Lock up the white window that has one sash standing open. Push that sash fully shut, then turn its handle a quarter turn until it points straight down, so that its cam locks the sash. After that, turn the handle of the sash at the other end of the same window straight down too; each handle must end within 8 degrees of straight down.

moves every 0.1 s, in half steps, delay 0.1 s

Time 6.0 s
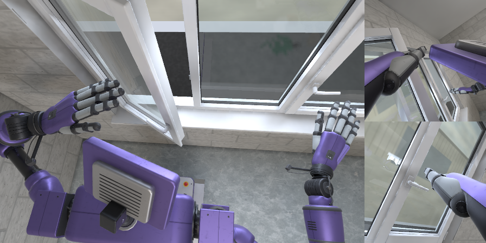C568 R653802350520572567541432561049t597682630i546746676m508768679r469754670l430715649e612774156 L422700327579561503440578485052t597318631i546249670m508232679r469246671l432289655e251756338

R531532511497498486500 L549542511515512512500m500497495
R520522508498498488500 L534528509511508508500
R511510503 L518516504506504503500
Lm500497497
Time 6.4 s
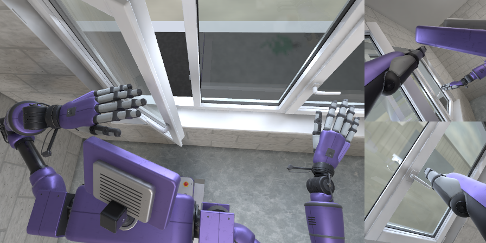C568 R658808353525571566534430563049t597682630i546746676m508768679r469754670l430715649e614778159 L430708329574567503433574497051t597318631i546249670m508233682r469246671l432289655e261757347

R500498496500502500500 Lm500498497
Lm500497496
Lm500499498
L503498496m500501500
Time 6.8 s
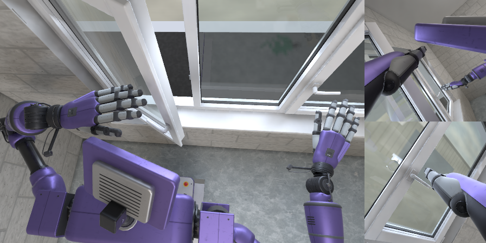C568 R658808352525571566534430563049t597682630i546746676m508768679r469754670l430715649e614779159 L429708329574567504433575496053t597318631i546249670m508230678r469246671l432289655e260757346

Lm500501501
R502496495
hold
R503498496
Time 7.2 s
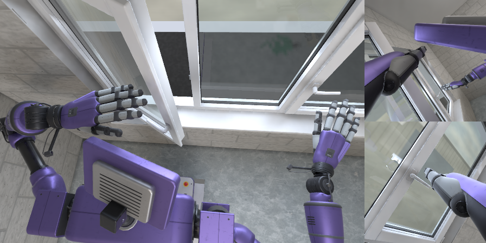C568 R659808352525571566534430563049t597682630i546746676m508768679r469754670l430715649e614778158 L430708329574567504433574496052t597318631i546249670m508231678r469246671l432289655e260757347

hold
L501498497
L503498501
L512498514
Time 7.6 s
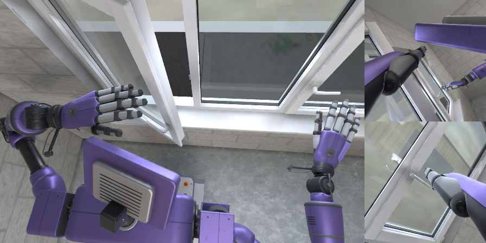C568 R659808352525571566534430563049t597682630i546746676m508768679r469754670l430715649e614778159 L430708330574567504433575496052t597318631i546249670m508231678r469246671l432289655e261757347

L524498528
R501500497 L530500536
L532500535500498500500e530516523
L530498527502494499500e524506517
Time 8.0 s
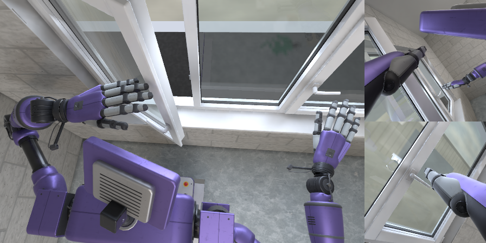C568 R659808352525571566534430563049t597682630i546746676m508768679r469754670l430715649e614779158 L436708338574567503433574496052t597318631i546249670m508231679r471246671l432289655e266757351

L531500524502490499500r498500499e515502512
L539510531500484500500e517496511
L547524538500478500500r498500499e518498513
L557540545500474500500r497501501
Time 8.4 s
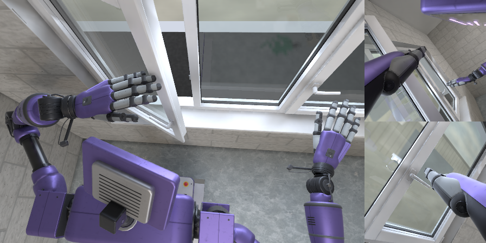C568 R659808352525571566534430563049t597682630i546746676m508768679r469754670l430715649e614778159 L444710345573567511433574490052t597318631i546249670m508231678r471245669l432289655e270753353

L562556549500470500500r497502502
L559568548502468499500r496502502
L555576544502468499500r497502503
L550580539502470499500r500500501
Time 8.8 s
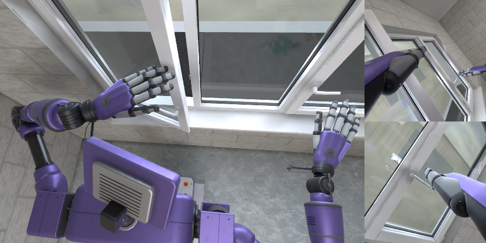C568 R659808352525571566534430563049t597682630i546746676m508768679r469754670l430715649e614778159 L456724358570567526438574475052t597318631i546249670m508231679r467247670l432289655e280755360

L548584536503470501500
L544586533504472503500r502500500
L544588531505472504500
L539590531503472505500
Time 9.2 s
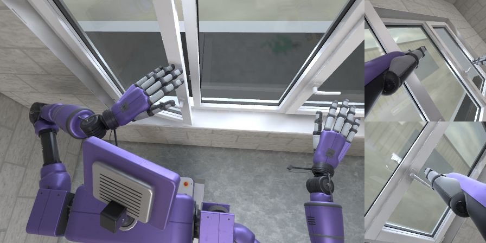C568 R659808352525571566534430563049t597682630i546746676m508768679r469754670l430715649e614778158 L465742367564566540446575463052t597318631i546249670m508231679r470246670l432289654e296767367

L537592532503472505500r499500500e568556518
L536594533503474505500e565556511
L533596532501474506500e561558509
L530596532499474507500e564558505
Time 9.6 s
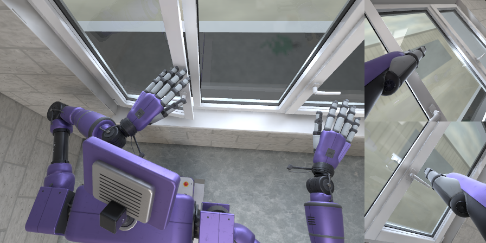C568 R659808352525571566534430563049t597682630i546746676m508768679r469754670l430715649e614778158 L471762376555565552454576453052t597318631i546249670m508231679r470246670l432289654e312780370

L528596533498474505500e561560500
L528598533498474505500r499501501e557558497
L527598533498474505500e555554494
L524592528499476507500e548552493
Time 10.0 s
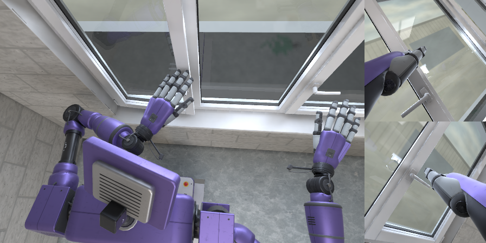C568 R659808352525571566534430563049t597682630i546746676m508768679r469754670l430715649e614778158 L476782384544566561464575445052t597318631i546249670m508231679r469246670l432289654e327793370

L519582524498478505500e543546491
L514568518498482505500e534538491
L512556514500486504500e522532491
L510542511500488504500e517522493
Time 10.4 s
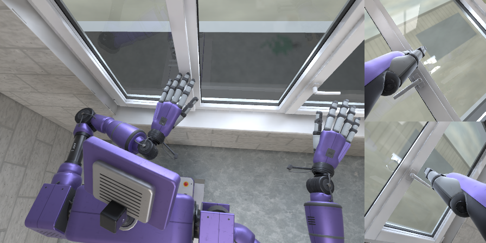C568 R659808352525571566534430563049t597682630i546746676m508768679r469754670l430715649e614778158 L479798390534566567471575441052t597318631i546249670m508231678r469247671l432289654e337801368

L508536507499490503500e511518494
L508528507498494501500
L505524506499494503500
L503512510m499501500
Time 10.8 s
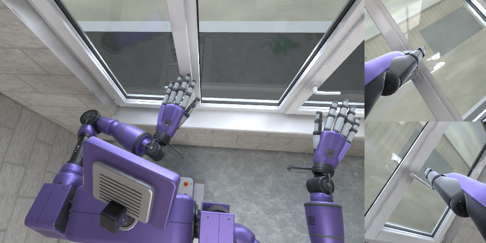C568 R659808352525571566534430563049t597682630i546746676m508768679r469754670l430715649e614778158 L480805392529566569474575439052t597318631i546249670m508231678r469247671l432289654e341805367

L504504507496498502500
L502498504
hold
Lm498502502
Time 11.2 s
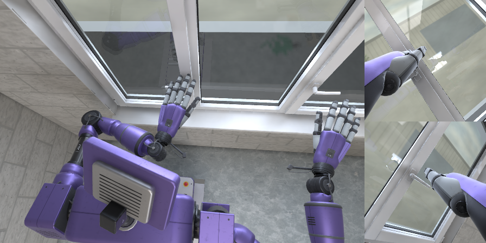C568 R659808352525571566534430563049t597682630i546746676m508768679r469754670l430715649e614778158 L480805393529565570475576440052t597318631i546249670m508232678r469247671l432289654e342805367

L501500502m498502502
L497500499m498502503
L485498485492502502500m498502503
L468496469488502502500e468504499
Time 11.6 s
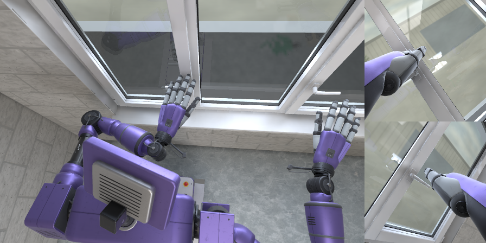C568 R659808352525571566534430563049t597682630i546746676m508768679r469754670l430715649e614778158 L479805392529566569474575439051t597318631i546249670m507233680r469247671l432289654e341805367

L447494455485504501500m500499499e449504497
L433498454485506501500m501498498e429510494
L426508462485506501500m501498498e412512492
L423518475483506502500e404514485
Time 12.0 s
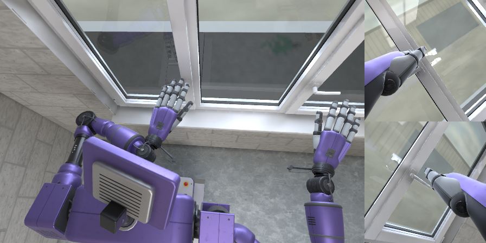C568 R659808352525571566534430563049t597682630i546746676m508768679r469754670l430715649e614778158 L466806383531573561471569433052t597318631i546249670m507232679r469247671l432289654e329807366

L436524486483506502500e405512482
L454532495484504504500e418512482
L480534506490502503500e444514484
L500534513e470516486
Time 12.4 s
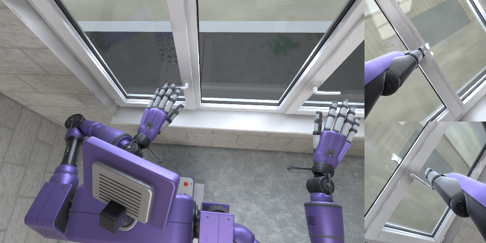C568 R659808352525571566534430563049t597682630i546746676m508768679r469754670l430715649e614778158 L457813382533579552467561428052t597318631i546249670m507232679r469246670l432289654e314809363

L508534511
L510536511497498499500
L516540510495500494500r501506507
L526542511491502487500
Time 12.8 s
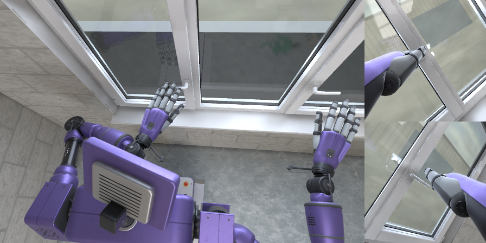C568 R659808352525571566534430563049t597682630i546746676m508768679r469754670l430715649e614778158 L459817384535575556471566430054t597318631i546249670m507228674r469239661l432289654e313814361

L537544510486502478500m500505505e479548473
L543542509483504473500m501506507
L549540511482504471500r500510512
L555540510482506469500m501506507r500511513
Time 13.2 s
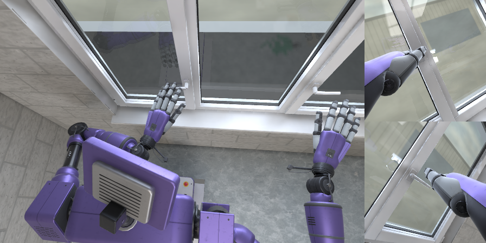C568 R659808352525571566534430563049t597682630i546746676m508768679r469754670l430715649e614778159 L467821386549566557485570431053t597318631i547249669m508229675r469240662l432289654e313827354

L558538508481508467500m500506507r500511513e497552463
L562536506480510466500m500506507r500511513e502550465
L564532501480510466500i500502502r501511513e508548464
L565530495480512466500m500505506r501511513e514548463
